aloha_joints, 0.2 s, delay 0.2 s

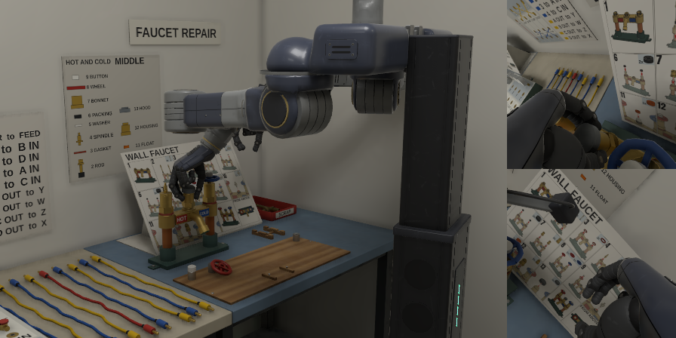R joints 76 96 -88 109 75 -59 37, 491 -304 1092, 0 0 -100, 100 4 0, 30, tips 15 24 124, 24 69 125, 7 69 125, -10 40 66, -22 39 60. L joints -16 84 -96 55 55 -98 115, 541 -80 991, 0 0 -100, -73 -68 0, 22, tips 15 -28 125, 24 -65 125, 6 -65 126, -10 -43 56, -22 -42 51. Torso joints 651. Base. Camera -394 1158 1380, 50 -84 -20, -86 -51 0
[-0.288, 1.465, -1.674, 0.967, 0.952, -1.708, 2.012, 0.23, 0.015, -0.028, 0.125, 0.024, -0.065, 0.125, 0.006, -0.065, 0.126, -0.010, -0.043, 0.056, -0.022, -0.042, 0.051, 1.320, 1.675, -1.533, 1.901, 1.308, -1.026, 0.649, 0.31, 0.015, 0.024, 0.124, 0.024, 0.069, 0.125, 0.007, 0.069, 0.125, -0.010, 0.040, 0.066, -0.022, 0.039, 0.060, 0.651, 0.000, 0.000, 0.000]

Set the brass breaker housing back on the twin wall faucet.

[-0.286, 1.460, -1.671, 0.968, 0.947, -1.707, 2.013, 0.08, 0.016, -0.041, 0.121, 0.023, -0.057, 0.123, 0.006, -0.059, 0.122, -0.010, -0.043, 0.056, -0.021, -0.041, 0.051, 1.319, 1.674, -1.534, 1.903, 1.304, -1.026, 0.652, 0.31, 0.015, 0.024, 0.124, 0.024, 0.068, 0.125, 0.007, 0.069, 0.125, -0.010, 0.040, 0.065, -0.021, 0.040, 0.059, 0.651, 0.000, 0.000, 0.000]
